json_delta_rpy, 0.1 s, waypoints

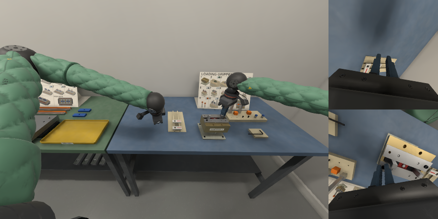R 745 -210 128, 0 0 -100, -73 69 1, 9. L 628 174 114, 49 11 -87, 79 38 49, 15. Base. Camera 149 20 543, 79 19 -58, 23 -97 0

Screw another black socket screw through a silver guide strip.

{"right": {"position": {"x": -0.7, "y": -0.8, "z": 0.9}, "rotation": {"roll": -0.4, "pitch": -0.3, "yaw": -37.8}, "grip": 0.00}, "left": {"position": {"x": -0.3, "y": 0.1, "z": 0.1}, "rotation": {"roll": 0.0, "pitch": -0.1, "yaw": 0.0}}, "base": {"forward": -0.1, "left": 0.5, "turn_left": 0.0}}
